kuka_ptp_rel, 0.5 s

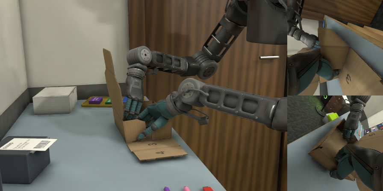R joints 25 23 -41 101 49 -77 -69, 493 -56 31, 37 -10 -92, -23 95 -20, 31, tips 15 27 124, 21 72 125, 4 73 125, -12 70 121. L joints -11 36 -32 124 2 -40 -36, 440 134 22, 70 24 -67, -31 95 1, 0, tips 15 -41 123, 24 -53 124, 4 -53 124, -12 -53 122. Torso joints 418. Base. Camera 366 1053 349, 6 -97 -21, -100 -6 -2

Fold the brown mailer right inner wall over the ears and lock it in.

R: PTP_REL {A1 0.30, A2 -0.09, A3 -0.59, A4 0.06, A5 -1.73, A6 -0.46, A7 1.27}
R: GRIP(7.1)
R: SET_thumb({thumb_x 0.6, thumb_y 9.0, thumb_z -1.9})
R: SET_index({index_x 0.0, index_y -5.9, index_z -0.9})
R: SET_middle({middle_x 0.1, middle_y -5.1, middle_z -0.6})
R: SET_ring({ring_x 0.0, ring_y -2.8, ring_z 0.0})
